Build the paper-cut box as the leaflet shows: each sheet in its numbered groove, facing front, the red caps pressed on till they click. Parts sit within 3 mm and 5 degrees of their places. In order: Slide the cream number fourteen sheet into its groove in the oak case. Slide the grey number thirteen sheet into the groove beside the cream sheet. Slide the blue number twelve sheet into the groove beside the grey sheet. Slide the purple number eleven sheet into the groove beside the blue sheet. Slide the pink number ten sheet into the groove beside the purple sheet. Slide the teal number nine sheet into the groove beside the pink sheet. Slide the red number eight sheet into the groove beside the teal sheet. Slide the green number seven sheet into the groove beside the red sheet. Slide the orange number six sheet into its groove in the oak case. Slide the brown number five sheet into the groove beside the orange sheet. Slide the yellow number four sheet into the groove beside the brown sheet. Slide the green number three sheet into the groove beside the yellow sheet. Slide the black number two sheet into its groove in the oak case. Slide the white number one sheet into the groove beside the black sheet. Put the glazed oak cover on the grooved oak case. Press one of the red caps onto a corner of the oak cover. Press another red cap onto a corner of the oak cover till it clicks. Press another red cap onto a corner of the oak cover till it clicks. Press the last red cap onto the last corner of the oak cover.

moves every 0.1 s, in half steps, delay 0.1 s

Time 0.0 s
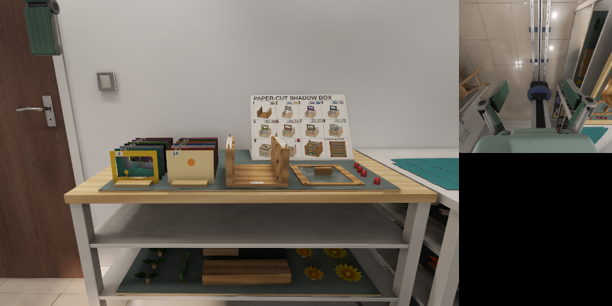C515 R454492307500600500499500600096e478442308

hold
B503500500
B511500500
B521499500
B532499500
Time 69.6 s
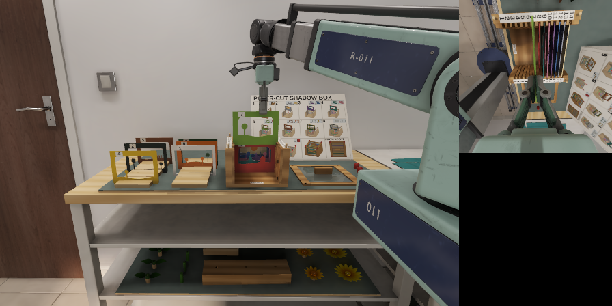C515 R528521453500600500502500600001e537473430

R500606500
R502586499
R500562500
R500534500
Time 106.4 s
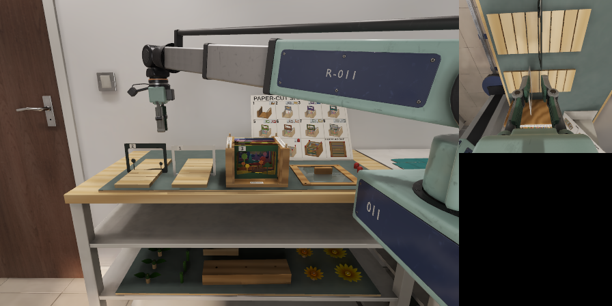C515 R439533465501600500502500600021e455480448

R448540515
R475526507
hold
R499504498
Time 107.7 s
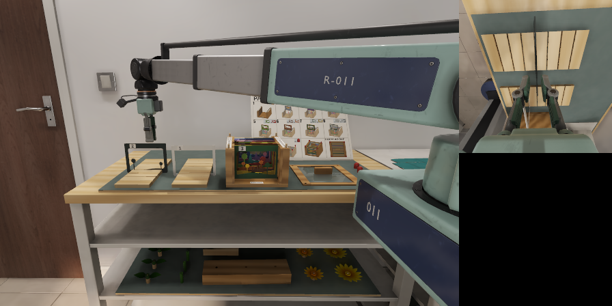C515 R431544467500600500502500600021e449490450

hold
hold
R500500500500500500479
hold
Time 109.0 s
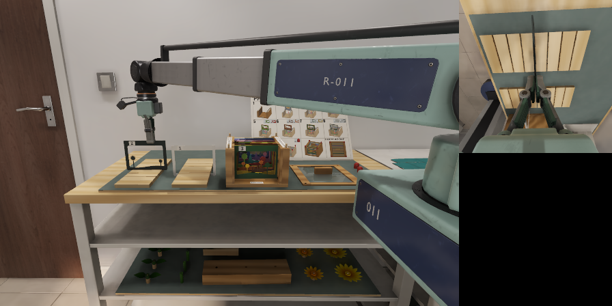C515 R431540467500600500502500600001e449483450

R509366498
R521368494
R552386485
R582414475
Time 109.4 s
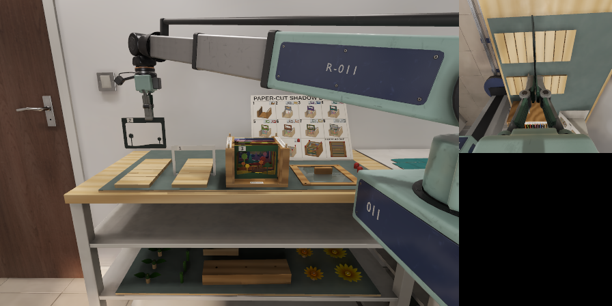C515 R432520467500600500502500600001e450468450

R610448466
R625474462
R631492460
R633498460
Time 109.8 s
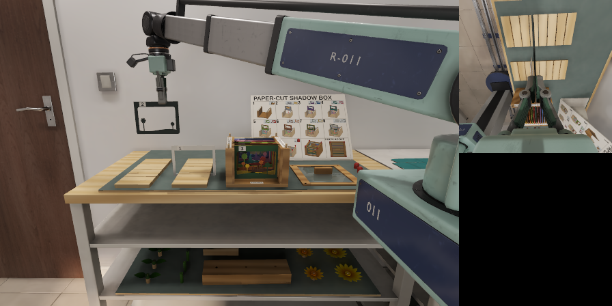C515 R451509461500600500502500600001e470458443

R633500460
R633500460
R634500457
R632502459
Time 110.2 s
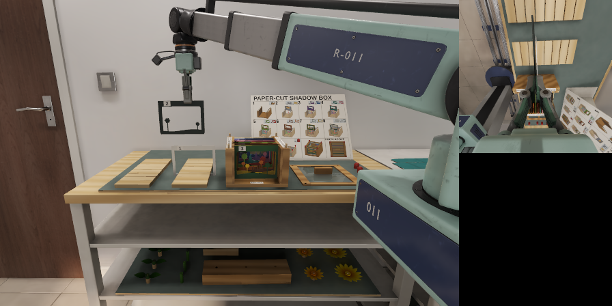C515 R474509455500600500502500600001e491459435

R632500459
R633500460
R633500460
R632500459
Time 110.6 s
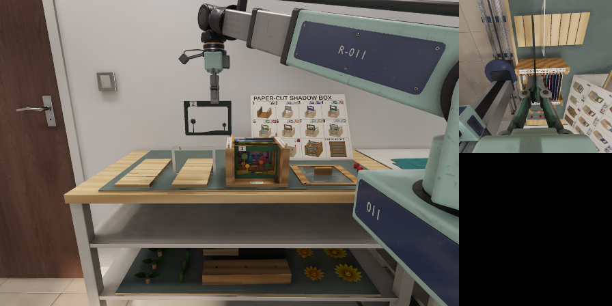C515 R496509448500600500502500600001e512460427

R632500459
R631502460
R619514464
R596526471
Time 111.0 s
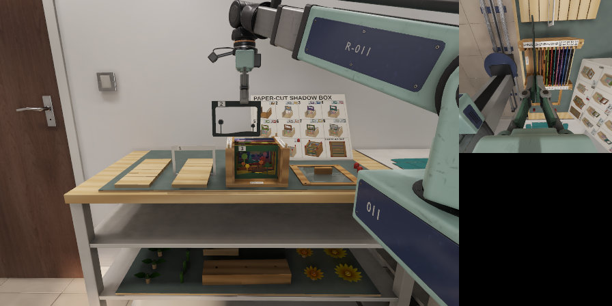C515 R516509442500600500502500600001e527460421

R561526481
R530518490
R510510497
hold
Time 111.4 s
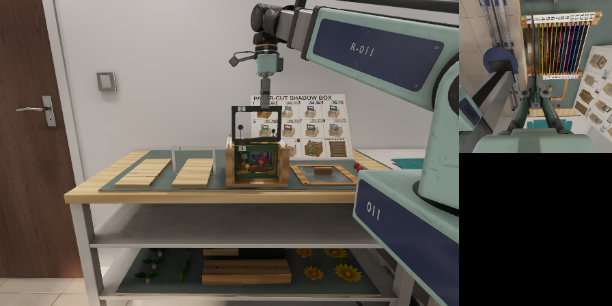C515 R528513438500600500502500600001e538464416

hold
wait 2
R497506500
R497514500
R498526501
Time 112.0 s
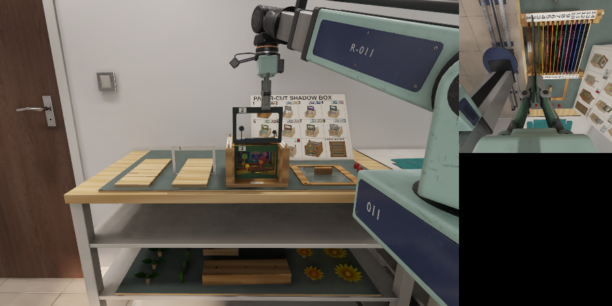C515 R528514438500600500502500600001e538465416

R500540500
R500564500
R500588500
R499602498
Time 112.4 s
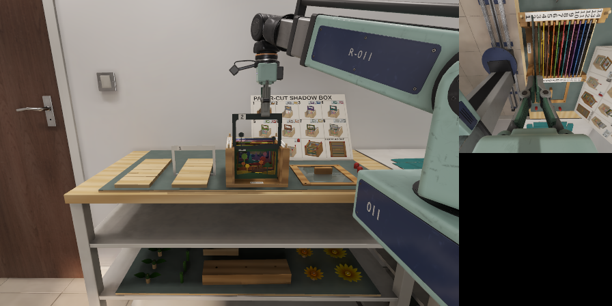C515 R528521438500600499502501600001e538473416

R499606498
R500586497
R502562499
R502534499
